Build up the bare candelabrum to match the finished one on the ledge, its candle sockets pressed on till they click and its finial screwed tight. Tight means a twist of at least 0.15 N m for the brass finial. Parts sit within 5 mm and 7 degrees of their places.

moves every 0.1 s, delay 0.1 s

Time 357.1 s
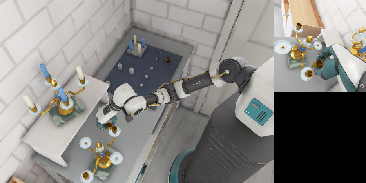C554 R462754382504600504406505465021t516527624i524563626m506563625r490543556l478541551e540749423

hold
hold
hold
hold
R501496499t501515496
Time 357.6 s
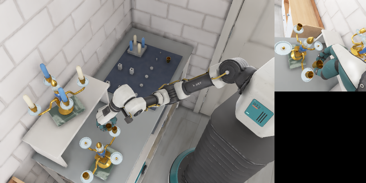C554 R462754381504600504406505465021t516527624i524563626m506563625r490543556l478541551e540749423

R500487498499500501500
R498475497499500502500
R495461497498500503500
R492452496497501504500
R487449498497503504500
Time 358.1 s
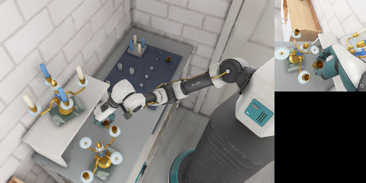C554 R460743380501600502406501465021t516527624i524563626m506563625r490543556l478541551e536745421

R482449498496504503500
R474456496496506501500
R466466494497509500500
R462490488499509498500
R463514483501508496500
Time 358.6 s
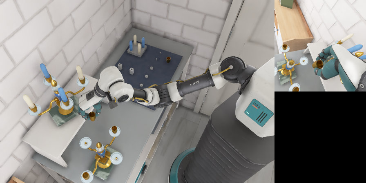C554 R446722378498600496403497476021t516527624i524563626m506563625r490543556l478541551e525731407

R472534482503506497500
R480544484504504498500
R489550489
R494552492503500500500
R498546496502500500500
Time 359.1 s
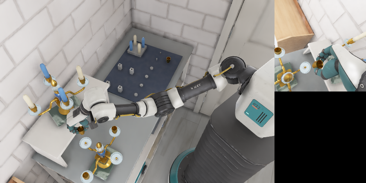C554 R433742370504600500401504483021t516527624i524563626m506563625r490543556l478541551e525726394

R500538497
R501525499
R502516500
R502506500
hold
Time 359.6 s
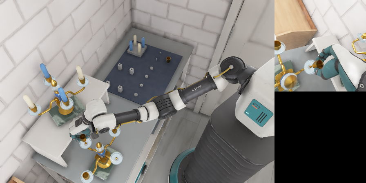C554 R433758369505600501402505483021t516527624i524563626m506563625r490543556l478541551e528732394

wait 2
R502499500
R502501499
R502503499
R502503499
R502503500
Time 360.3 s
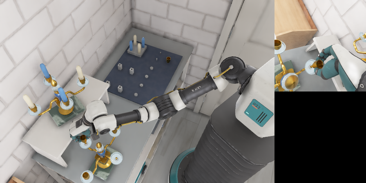C554 R433760369504600501402505483021t516527624i524563626m506563625r490543556l478541551e528733394

R502503500
R502503500
R502502500
R502501500
R502501500
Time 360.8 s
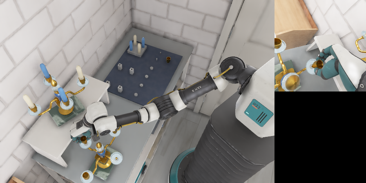C554 R433762369504600501402505483021t516527624i524563626m506563625r490543556l478541551e529734394

R502500500
R502500500
R502500500
R502501500
R502501499
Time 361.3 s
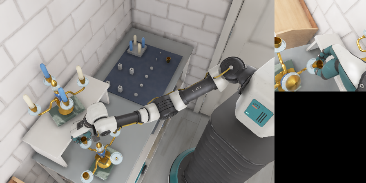C554 R433764369504600501402505483021t516527624i524563626m506563625r490543556l478541551e529734394

R502502499
R502502500
R502501500
R502500500
hold
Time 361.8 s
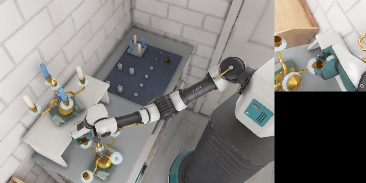C554 R433766369504600501402505483021t516527624i524563626m506563625r490543556l478541551e530735394

R502499500
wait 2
Rt501522493i497487496m500491496r500500501
Rt503532488i497482494m499486494
Rt503534486i497481493m499485493
R502500500r500501499
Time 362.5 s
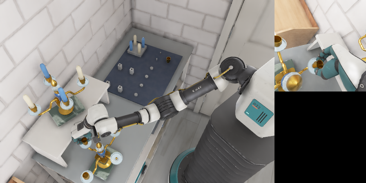C554 R433766369504600501402505483020t515527624i524563626m507563625r490543556l478542551e530735394

R502501500
R502503500
R502504500
R502505500
R501507500
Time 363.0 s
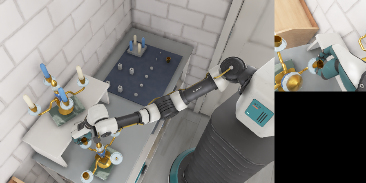C554 R433766369504600501401504483019t514528624i525562626m506563625r490543556l478541551e530735394

R502508500
R502507500
R502508500t505532487
hold
R501498499500500500500
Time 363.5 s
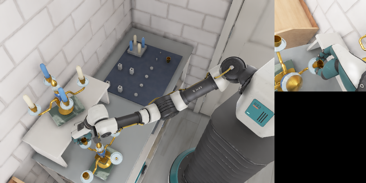C554 R432767369503600501401503483019t514528624i525562625m506563625r490543556l478541551e530735394

R502498499
hold
hold
hold
Rt506533486i496481492
R502498500
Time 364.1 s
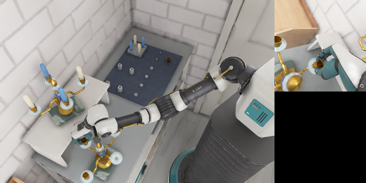C554 R433767369504600501401504483019t515528624i525562625m506562625r490543556l478541551e530735394

hold
R501498500
hold
R502498500
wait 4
Rt503519494i497489496m500492496
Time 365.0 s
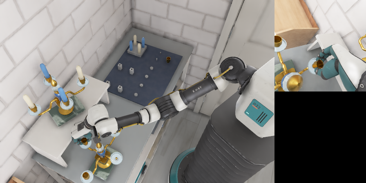C554 R433767369504600501401504483019t515528624i525562625m506562625r490543556l478541551e530735395

R502500500t500502500i500499500m500499500
R502500500501500499500t500498500i500502500m500502500
Rt500496500i500504500m500504500
R502500500t500492500i500510500m500509500r500499502l500499501
Rt500488500i500514500m500514500r500498503l500499503
Rt500493500i499510500m500510500r500498507
Rt500498500i499504500m500504500r500500505l501499506
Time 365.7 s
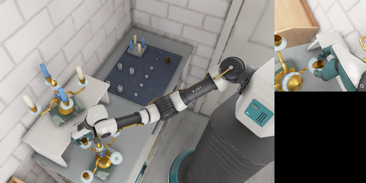C554 R433767369505600502402505483038t515519624i525573626m507572625r490542558l478541552e530735394

Rr500499503
Rr500500502
Rr500500502l500500502
Rr500500502
R502495500r500500502
R502489500
